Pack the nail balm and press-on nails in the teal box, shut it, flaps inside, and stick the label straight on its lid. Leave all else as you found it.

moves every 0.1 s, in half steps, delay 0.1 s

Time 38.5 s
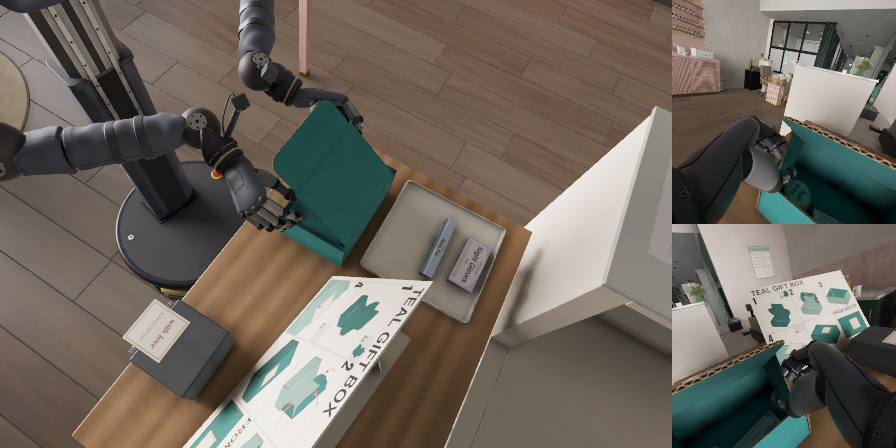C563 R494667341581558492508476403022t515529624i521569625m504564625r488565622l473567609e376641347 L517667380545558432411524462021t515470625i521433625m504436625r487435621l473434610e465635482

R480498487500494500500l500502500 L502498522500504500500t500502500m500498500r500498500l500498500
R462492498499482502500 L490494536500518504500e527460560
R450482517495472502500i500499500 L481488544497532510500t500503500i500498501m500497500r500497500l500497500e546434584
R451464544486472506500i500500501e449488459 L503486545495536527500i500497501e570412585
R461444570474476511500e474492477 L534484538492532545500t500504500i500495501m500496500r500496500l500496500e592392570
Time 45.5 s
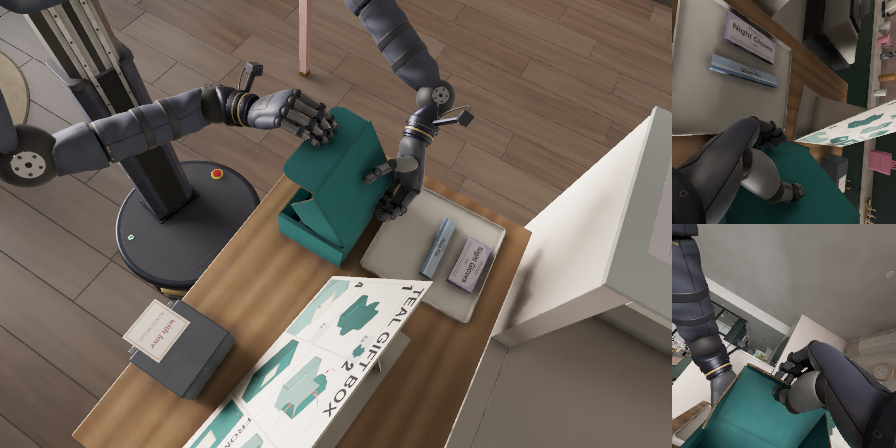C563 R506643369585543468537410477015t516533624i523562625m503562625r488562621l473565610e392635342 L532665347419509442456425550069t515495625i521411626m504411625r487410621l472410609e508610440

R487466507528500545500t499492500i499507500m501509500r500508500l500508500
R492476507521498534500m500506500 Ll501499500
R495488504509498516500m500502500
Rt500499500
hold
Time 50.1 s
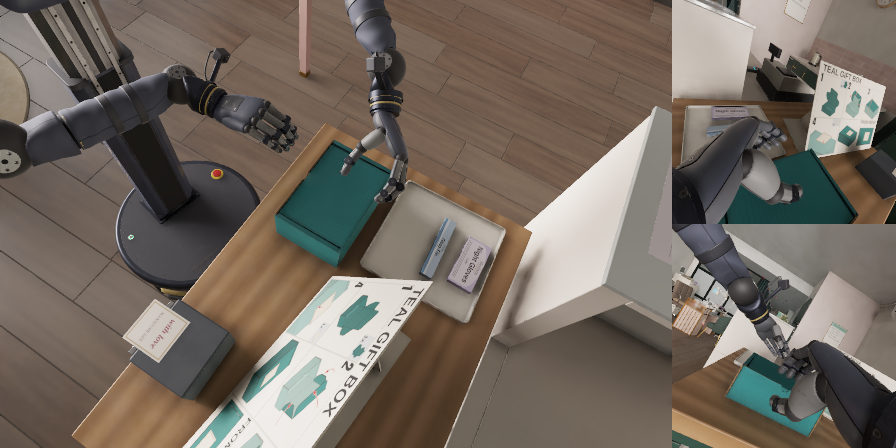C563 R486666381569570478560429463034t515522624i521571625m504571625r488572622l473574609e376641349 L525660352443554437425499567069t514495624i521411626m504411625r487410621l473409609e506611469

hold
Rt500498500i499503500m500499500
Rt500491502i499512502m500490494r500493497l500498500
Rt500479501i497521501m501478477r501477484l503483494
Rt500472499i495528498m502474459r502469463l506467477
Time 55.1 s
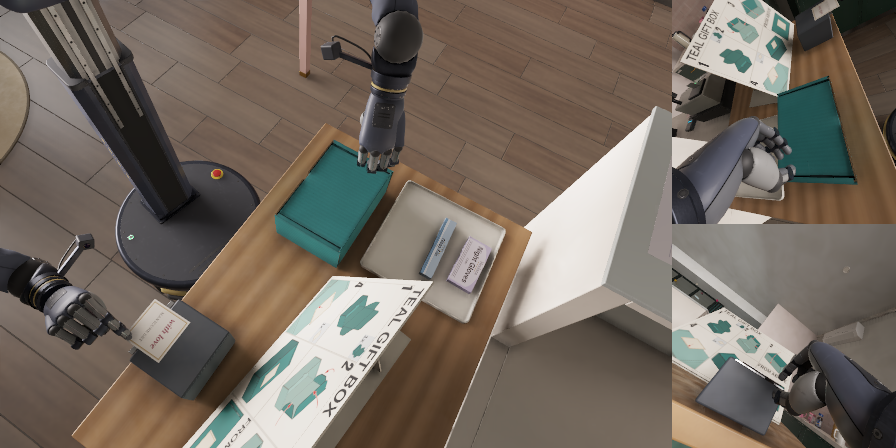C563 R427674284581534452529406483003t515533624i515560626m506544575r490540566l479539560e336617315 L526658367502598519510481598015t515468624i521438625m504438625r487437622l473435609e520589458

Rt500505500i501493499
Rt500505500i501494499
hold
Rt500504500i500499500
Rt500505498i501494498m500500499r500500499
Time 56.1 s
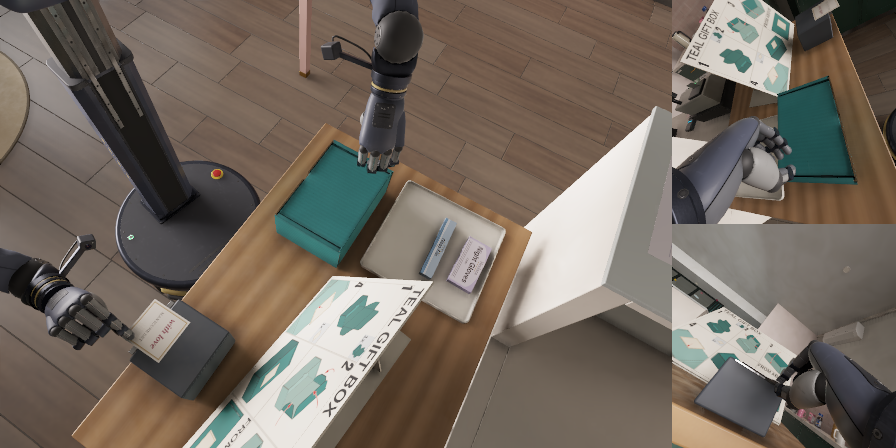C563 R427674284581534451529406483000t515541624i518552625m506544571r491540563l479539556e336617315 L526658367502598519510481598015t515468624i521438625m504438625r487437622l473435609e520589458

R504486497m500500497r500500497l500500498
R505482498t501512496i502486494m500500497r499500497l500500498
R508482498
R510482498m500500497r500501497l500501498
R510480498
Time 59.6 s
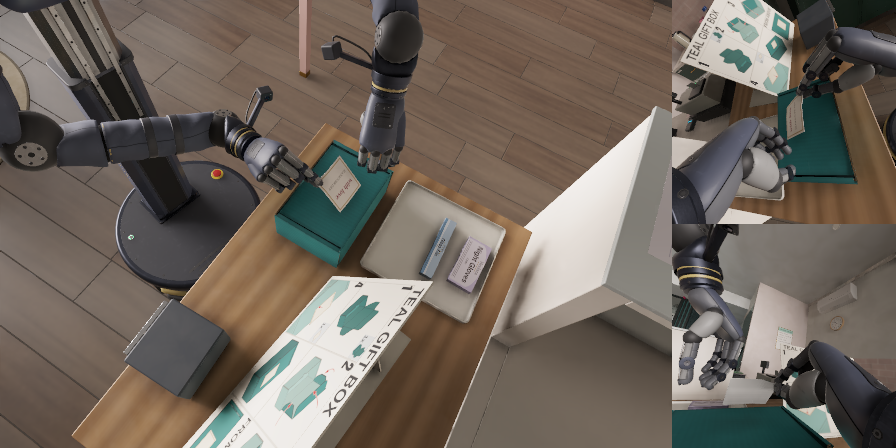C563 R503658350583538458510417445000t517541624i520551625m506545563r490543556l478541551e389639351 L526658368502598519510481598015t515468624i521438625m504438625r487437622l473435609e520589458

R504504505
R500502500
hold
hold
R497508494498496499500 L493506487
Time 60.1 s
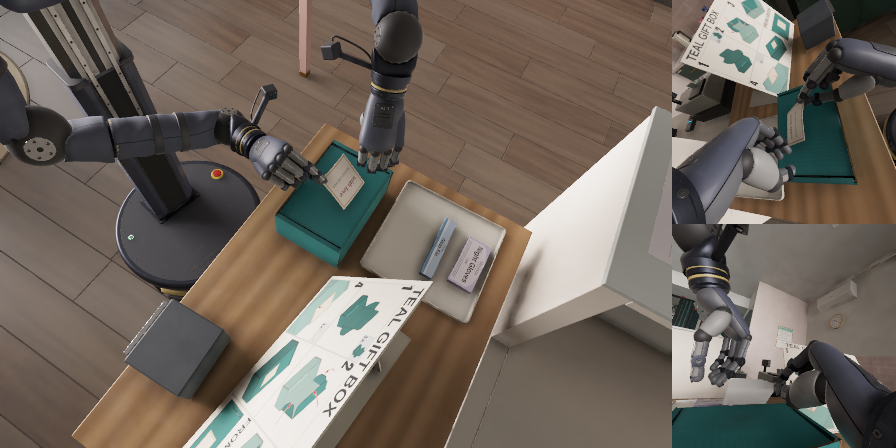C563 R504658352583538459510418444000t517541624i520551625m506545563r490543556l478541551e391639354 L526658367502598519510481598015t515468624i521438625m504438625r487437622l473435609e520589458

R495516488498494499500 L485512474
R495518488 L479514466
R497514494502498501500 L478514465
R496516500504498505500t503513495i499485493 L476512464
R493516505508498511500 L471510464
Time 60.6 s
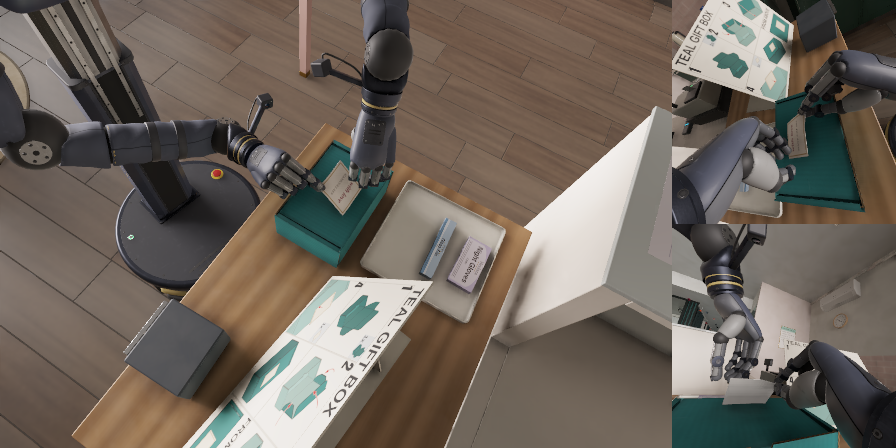C563 R503662350584538461512418444000t517541624i520551625m506545563r490543556l478541551e390639352 L522661360502598519510481598015t515468624i521438625m504438625r487437622l473435609e519591452

R493516505509500516500 L470510466
R494516503512500520500 L470514466
R497516501515500524500 L474518472
R501512498515500524500t504514495i497485493 L477520479
R502508501509500516500 L487522491
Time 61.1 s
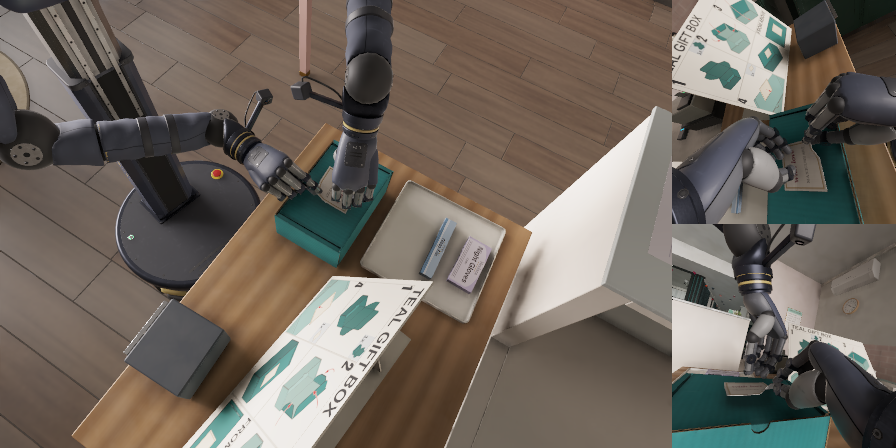C563 R501667351576556467526427436000t518541624i523550625m506545563r490543556l478541551e386640353 L515665352502598519510481598015t515468624i521438625m504438625r487437622l473435609e517595444

R500502500 L496524498
Rt506514495i500487494 L499526502
L500524500
Ri502488496 L501518503
hold
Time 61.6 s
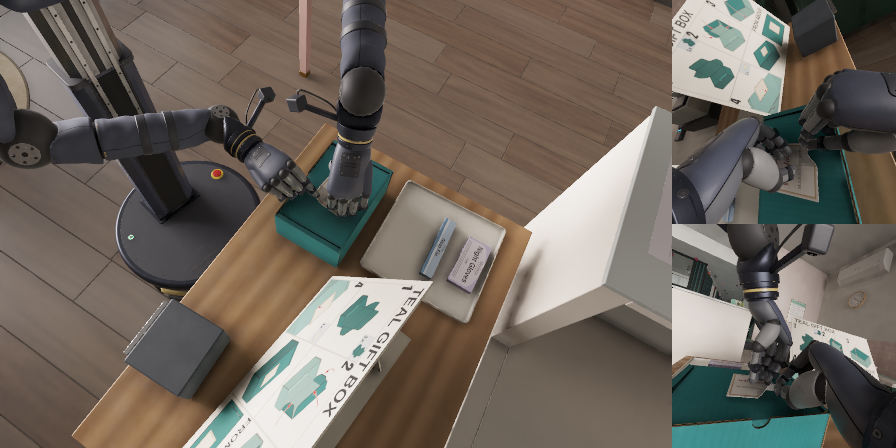C563 R501668351573561468529431434000t516540624i517550625m506545563r490543556l478541551e386640353 L513670350502598518510482598013t515468624i521441624m504439624r487437622l473435609e515598441

Li500496502
Li500495502m500497502
Rt505511496i501491497 Li500494502
Rt501504499i500497499 Li500493502
Rt500499500i500501500 Lm500496502
Rt500498500i500503501 Li500492502
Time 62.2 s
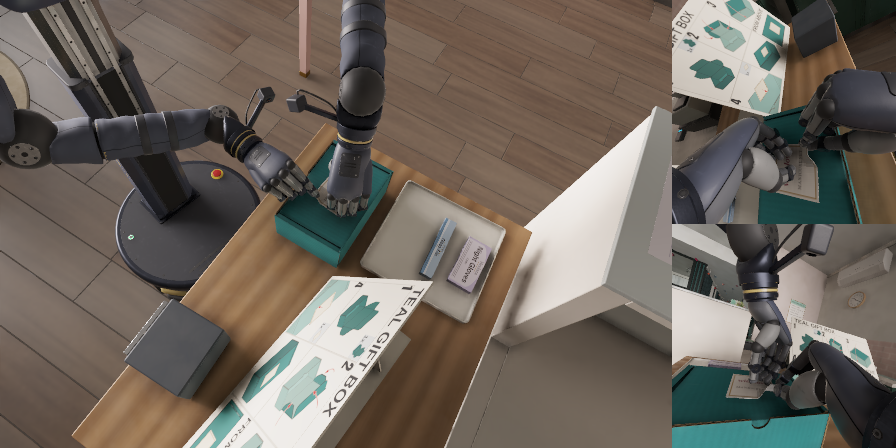C563 R501668351573561468529431434000t516539625i517550625m506545563r490543556l478541551e386640353 L513670350502598518510482598013t515468624i521441624m504439624r487437622l473435609e515598442

Rt501497500i500504501 Li500491503m500496502
Rt501497499i499506501 Lm500495502
Rt501493499i498513501m500499505r500498503l500500503 Li501490503
Rt501493499m500498507r500499503l500499503 Lm500495502
Rt501494500i499509500m500499509r500498507l501498506 Li501489502
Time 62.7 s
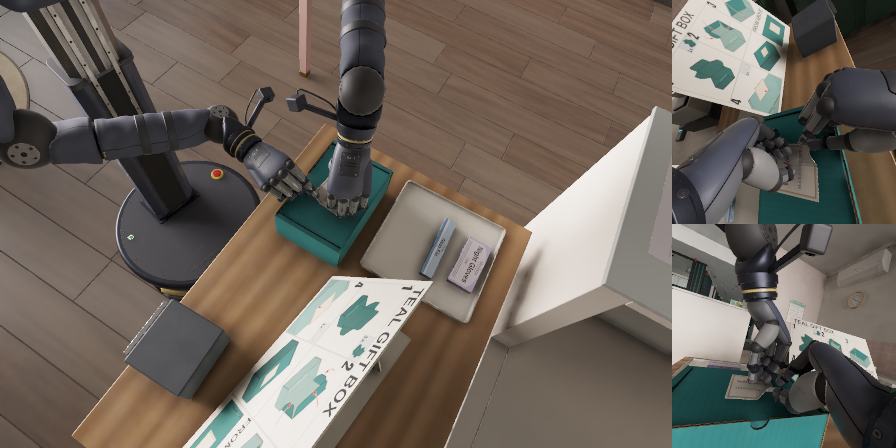C563 R501668351573560468529430434001t515533624i516554626m506544564r490543557l478541551e386640353 L513670350502598518510482598014t515468624i521441625m504438625r487437622l473435609e515598442

Rt501496500i500501499m500501504r500500504l500499504 L500516504
R501500503m500501503r500500504l500500503 Li500488503m500495503
R497500505t502499500m500500502r500500502l500500502
R494500508t502500500m500500502r500500502 Li500487503
R491498509m500500502
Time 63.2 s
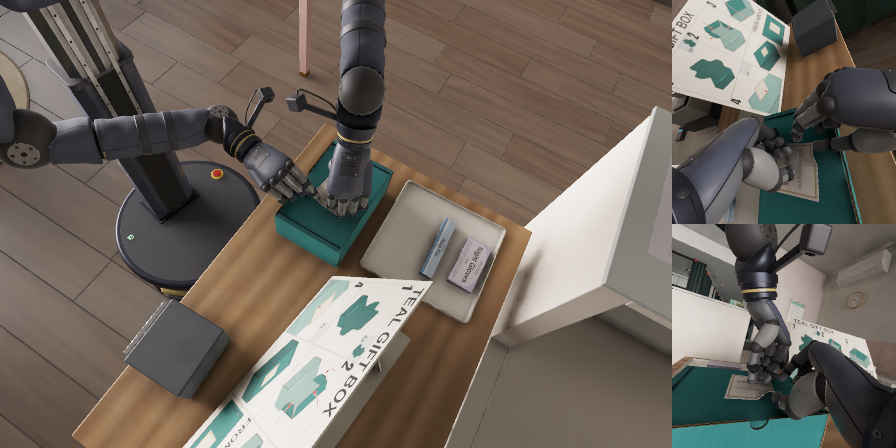C563 R501668351573560468529430434010t514528624i516561626m506544572r490541563l478540557e385640353 L513670350502598518510482598014t515468624i521440625m504438625r487437622l473435609e515598442

R488500505t500504500r500500501l501500501
R491500504t500505501r500499501 Li501487502
R491500504 Li501487502
R485498508t500503500r500499501
R480498512
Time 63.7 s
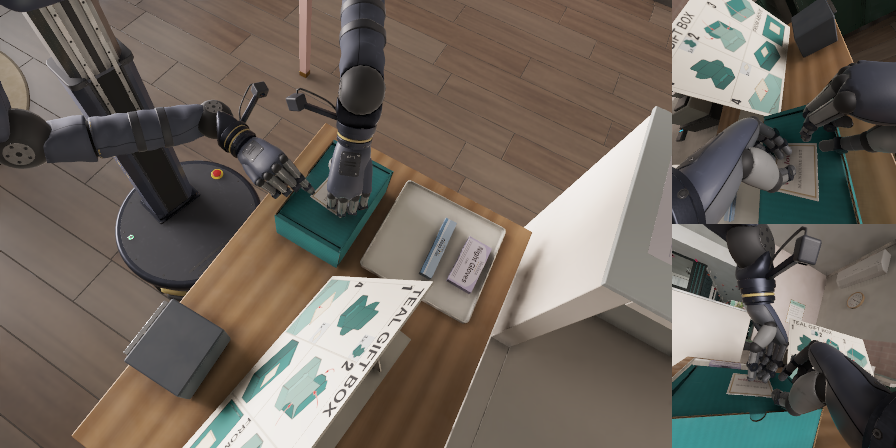C563 R497667353573560468529430434005t516532625i516561626m506544574r490541565l479540559e382641354 L513670350502598518510482598015t515468624i521438625m504438625r487437622l473435609e515598442

R486498509 Li501487502m499495502
Li501487503
hold
hold
hold
Li500487502
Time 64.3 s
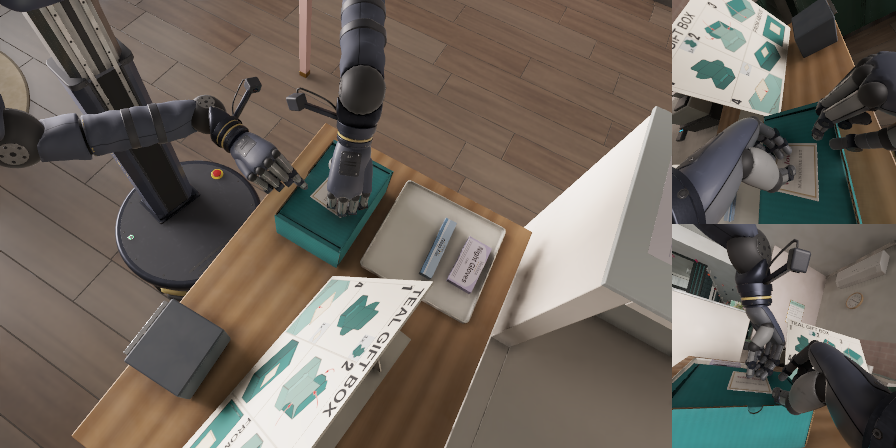C563 R495667355573560468529430434004t516533624i516561626m506544574r490540566l479540559e380642354 L513670350502598518510482598016t515468624i521438626m504437626r487437622l473435609e515598442

R505502496
hold
R505502496 Lm500496501
hold
R502502496
Le502498496
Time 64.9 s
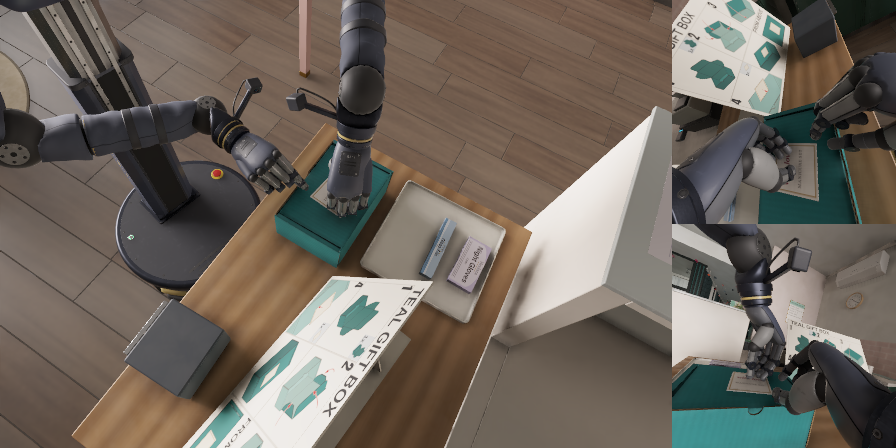C563 R495667355573560468529430434004t516533624i516561626m506544574r490540566l479540559e380642354 L513670350502598518510482598016t515468624i521438625m504437625r487437622l473435609e515598442

L501518503503492499500m501497501
L499518502504482500500
L499518502504478502500
L498518504502480501500
L498518504503480499500i501487503
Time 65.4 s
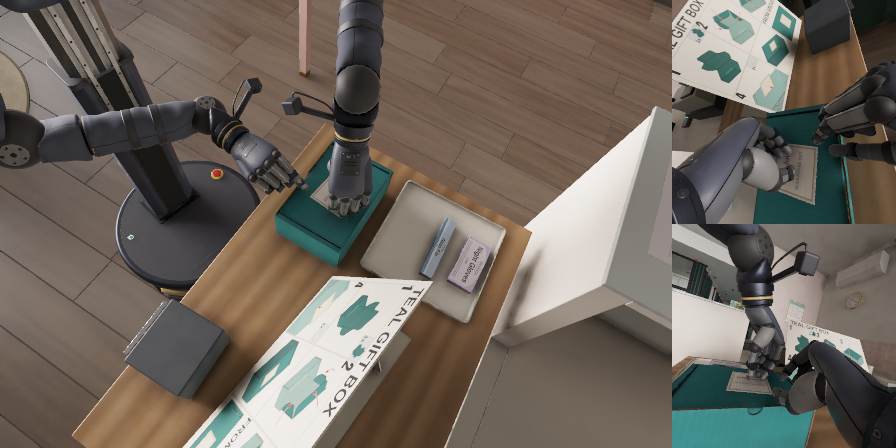C563 R495667355573560468529430434004t516533624i516561626m506544574r490540566l479540559e380642354 L513670350499598518497482598016t515468624i521438625m505436625r487437622l473435609e516598442

L498518504504478500500m500498502
L496518503504478502500
L496518503504480502500i501486502m499499501
L498518504504486500500m499499501
Lm499500501
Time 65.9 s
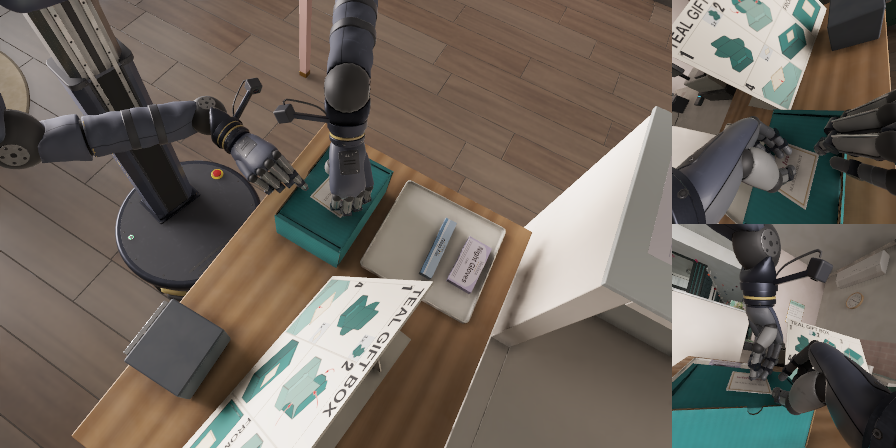C563 R495667355573560468529430434004t516533624i516561626m506544574r490540566l479540559e380642354 L512670350497598517481482597016t515468624i521438625m504436625r487437622l473435609e515599443

hold
hold
R500502482486482509500e488490455
R497502467472464514500e474480416
R495504459467458519500e471474405 Lm500499501
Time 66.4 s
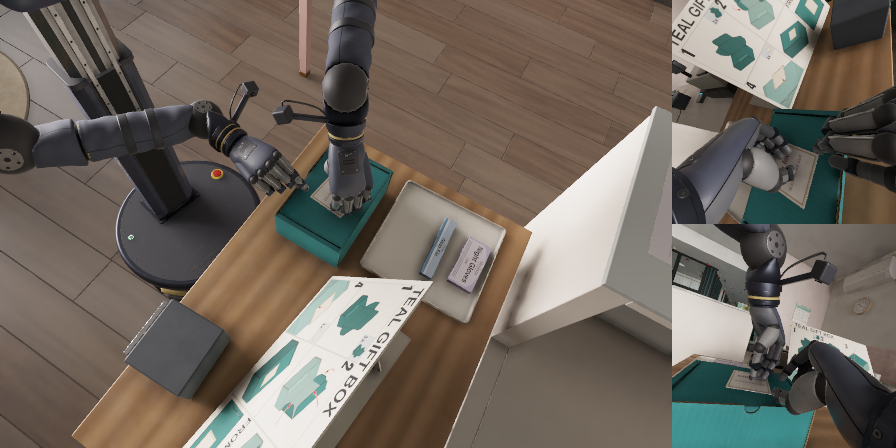C563 R495667353573561470537427442004t516533624i516561626m506544574r490540566l479540559e379641350 L512670350497598517480482596016t515468624i521437625m504437626r487437622l473435609e515599443

R495508463470462518500 L499516502
R499518477481474510500 L500512504
R501526489 L502508505502502501500
R503520499 L514508516502514501500m501499501
R501510498499500502500t499497501 L525508529502526501500
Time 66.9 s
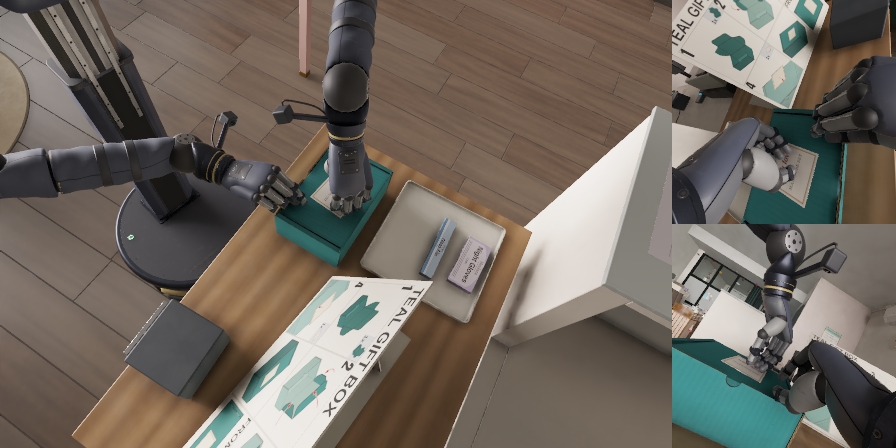C563 R494670347574563476555423467000t516537623i516561626m506544574r490540566l479540559e375636334 L512669351497598518481482597017t515468624i521435626m504437626r487437622l473435609e515599443

Rt499494502 L535510537503530499500i500492502m500500499
Rt498493502 L537512540503530499500i499497501m500501499
Rt497492502 L528514542504526500500i498502500
Rt497491502 L511516542504520500500i498507499
Rt497490502 L489516542504512500500i499511499
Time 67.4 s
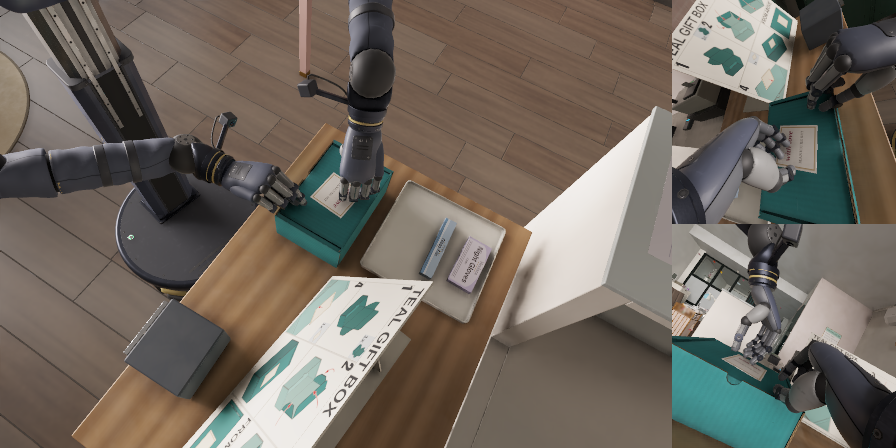C563 R494670347574563476555423467000t516538623i516561626m506544574r490540566l479540559e375636334 L519668358502599517507483598024t515468624i521422628m504437626r487437622l473435609e517596449

Rt497489502 L471516537i500512499
Rt497488502 L466514516i500510499
Rt497488502 L465510493i500506499e499502486
Rt497487502 L466508475i500503499
Rt497487502 L469504465i501499499
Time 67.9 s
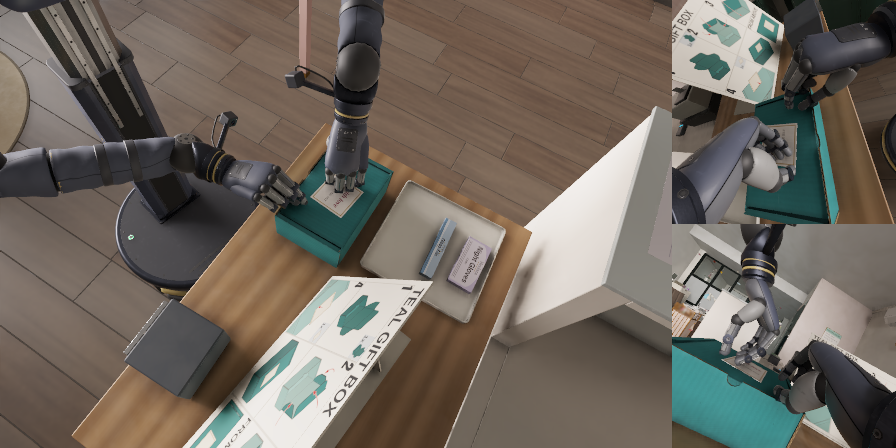C563 R494670347574563476555423467001t515536623i516561626m506544574r490540566l479540559e375636334 L511670362502598518510482598013t515469624i520441625m504439625r487437622l473435609e517596454

Rt497487503 L471504462i501497500
Rt497486503 L474502464
Rt497485503 L485502476i500496501m499497501
L496502491i500496501
Rt497484502 Li500496501m499496501
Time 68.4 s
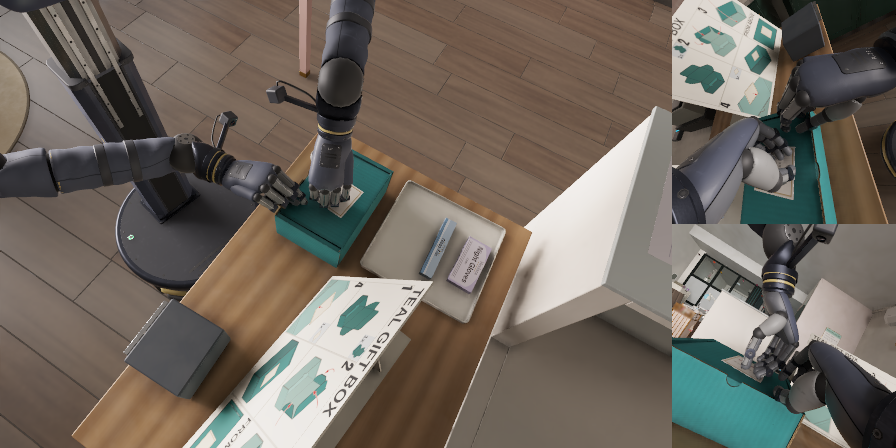C563 R494670347574563476555423467001t516536624i516561626m506544574r490540566l479540559e375636334 L505670355502598519510481598013t515468624i521440625m504439625r487437622l473435609e516598446

Li500496501
R499506497t497482502i500501500 L500500500t500501500i500495501m500496501r500499500l500499500
R495488497501500503500t496481503 L501482503502498501500i500495501
R485466494503500504500t496478502i499504500 L502462513502494501500t500505500i500491501m501492501r500496500l500496500
R465458486507500508500t497477500i499509500 L504456536500486500500t500506500i500494500m500495500r500495500l500494500
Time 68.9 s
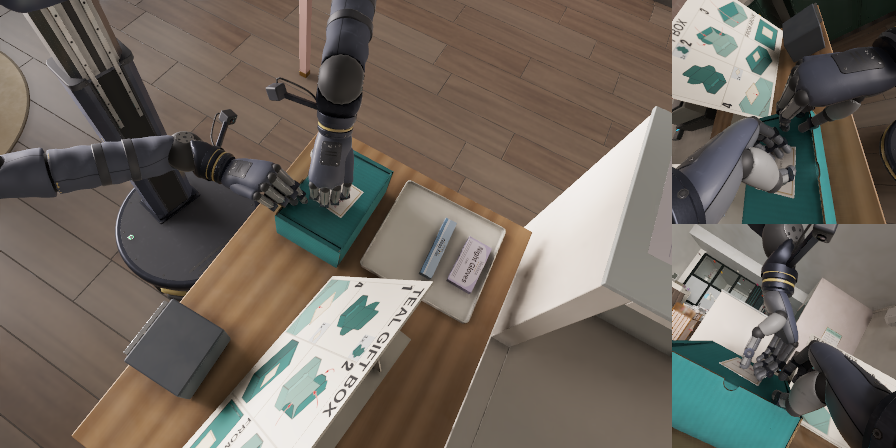C563 R494667347573564476556424467012t514526626i516561626m506544574r490540566l479540559e374636334 L505668355502598519509481598019t515469624i521435626m504435626r487436622l473434609e516597446

R445456480509500514500t500493499i499504500e447482458 L502464560500478500500i500498500m500498500l500496500
R433458480508500515500t503502499i500509500e444474452 L502470573500472500500t500508500i500495499m500495499r500492500l500492500
R436460480508500515500t503510499i500505500e447470456 L503472574500470500500t500504500i500498500m500497500r500496500l500496500
R443466479509500514500t502500499i500512500e454470462 L504474573500470500500t500511500i500490500m500490500r500490500l500491500
R453472482508500511500t501502500i500505500e462474469 L504474568502472501500t500504500i500497500m500497500r500497500l500497500
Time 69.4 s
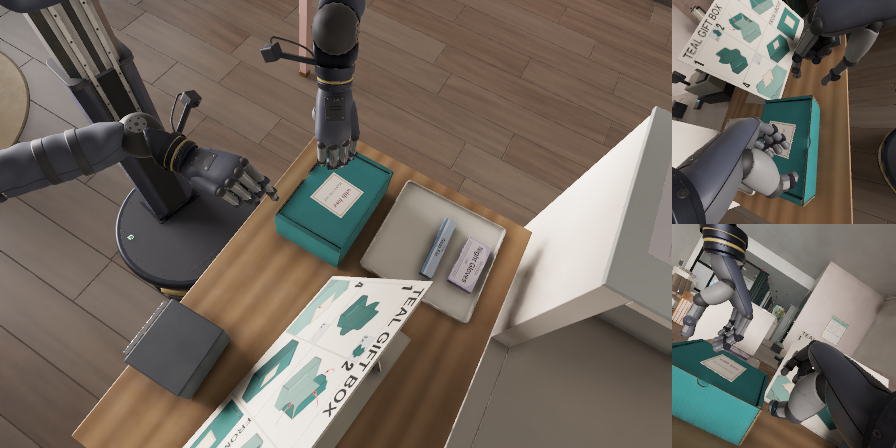C563 R478657342565574482565434462025t514518625i515572626m506544574r490540566l479540559e361631323 L506658372498598518486481597035t515478624i521428625m504428625r487427622l473425609e518592462

R470482488505502507500t501492500i500511500e477482479 L503476563502476501500t500510500i500490500m500490500r500490500l500490500
R485492494t500493500 L503480554500480500500t500502500i500498500m500498500r500497500l500497500
R495498497 L502488535500486500500t501507500i500493500m500493500r500493500l500494500
R498500499 L502494517502492501500l500496500
hold
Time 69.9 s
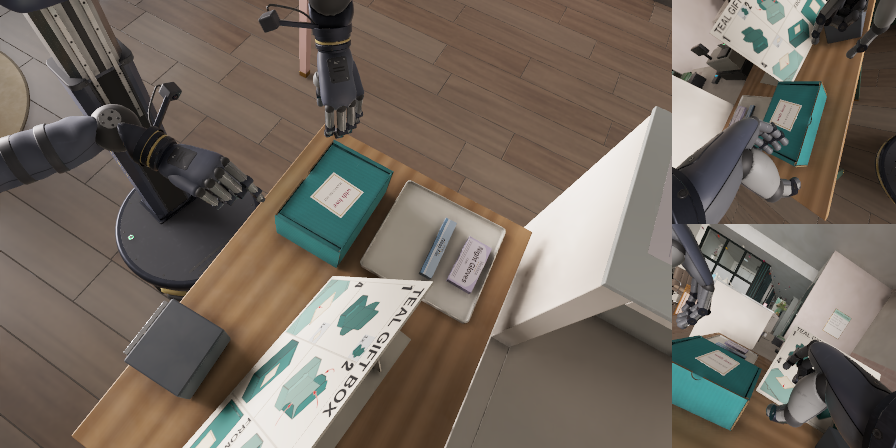C563 R472653340561577483567438459039t515510624i515584626m506544574r490540566l479540559e355626318 L506653386494598518468481593057t515489624i521417625m504417625r487417622l473414609e516587478

L500500500t500502500
hold
hold
hold
hold
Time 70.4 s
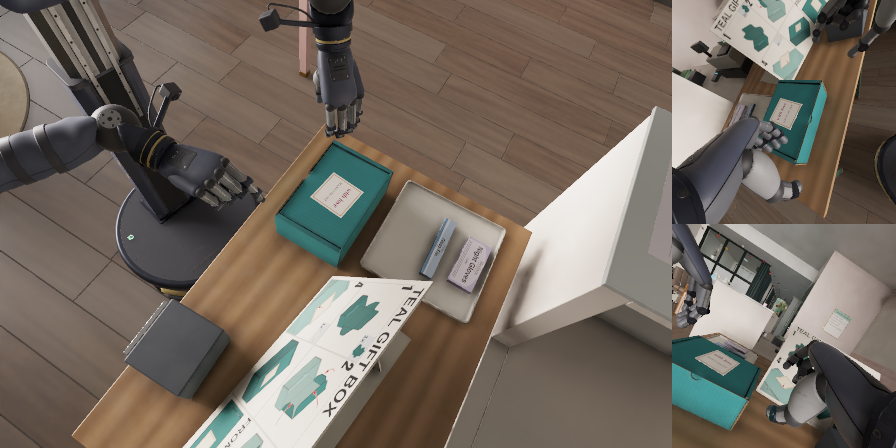C563 R472653339561577483567438459040t515509624i515584626m506544574r490540566l479540559e355626318 L506653386494598518468481593060t515491624i521416625m504416625r487416622l473413609e516587478

R500500500
R497498501
hold
R499500502 L500500500
hold
hold
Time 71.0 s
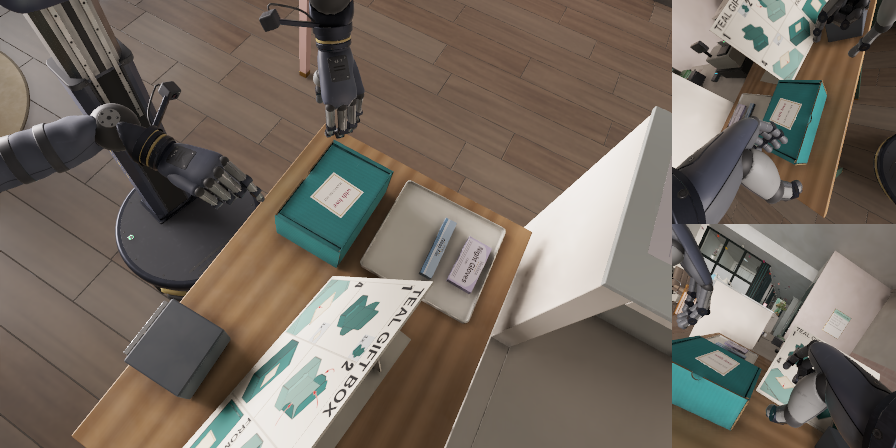C563 R472653340561577483567438459040t515509624i515584626m506544574r490540566l479540559e355626319 L507653386494598518468481593060t515491624i521416625m504416625r487416622l473413609e516587478

hold
hold
hold
hold
hold
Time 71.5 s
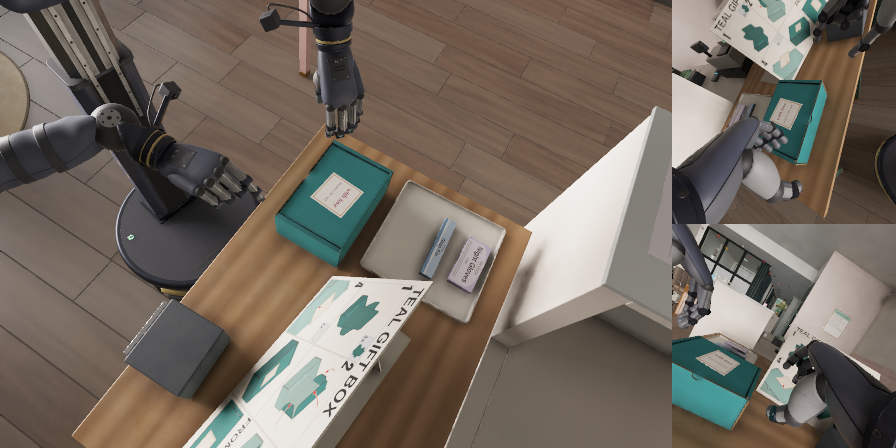C563 R472653340561577483567438459040t515509624i515584626m506544574r490540566l479540559e355626319 L507653386494598518468481593060t515491624i521416625m504416625r487416622l473413609e516587478

hold
hold
hold
hold
hold
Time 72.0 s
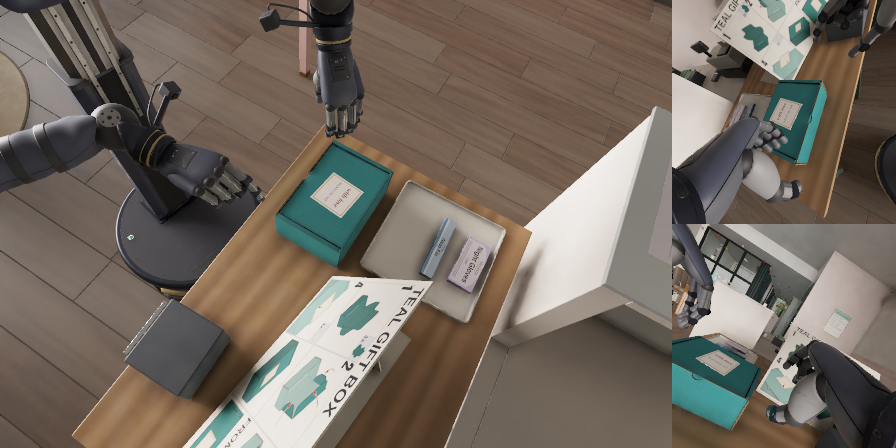C563 R472653340561577483567438459040t515509624i515584626m506544574r490540566l479540559e355626319 L507653386494598518468481593060t515491624i521416625m504416625r487416622l473413609e516587478

done
